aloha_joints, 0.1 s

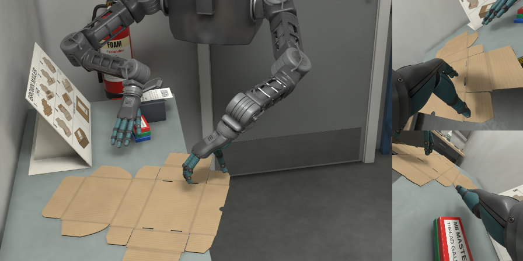R joints 56 44 -70 114 24 -73 65, 563 -119 837, 17 1 -99, 98 9 17, 29, tips 56 104 74, 26 142 99, 5 153 102, -18 145 97. L joints 68 22 -49 47 80 -68 -45, 727 181 864, 2 -3 -100, -55 83 -3, 94, tips 15 9 124, 21 -98 127, 4 -102 126, -13 -103 122. Torso joints 255. Base. Camera 2157 675 1897, -81 -29 -51, -31 95 -5
[1.181, 0.389, -0.858, 0.824, 1.395, -1.193, -0.786, 0.98, 0.015, 0.009, 0.124, 0.021, -0.098, 0.127, 0.004, -0.102, 0.126, -0.013, -0.103, 0.122, 0.975, 0.764, -1.229, 1.994, 0.424, -1.266, 1.131, 0.30, 0.056, 0.104, 0.074, 0.026, 0.142, 0.099, 0.005, 0.153, 0.102, -0.018, 0.145, 0.097, 0.255, 0.000, 0.000, 0.000]

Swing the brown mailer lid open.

[1.211, 0.352, -0.884, 0.747, 1.401, -1.277, -0.912, 0.98, 0.015, 0.009, 0.124, 0.021, -0.102, 0.125, 0.004, -0.103, 0.126, -0.013, -0.103, 0.121, 0.975, 0.765, -1.230, 1.996, 0.424, -1.268, 1.132, 0.29, 0.056, 0.103, 0.075, 0.027, 0.144, 0.096, 0.005, 0.153, 0.102, -0.018, 0.145, 0.097, 0.255, 0.000, 0.000, 0.000]
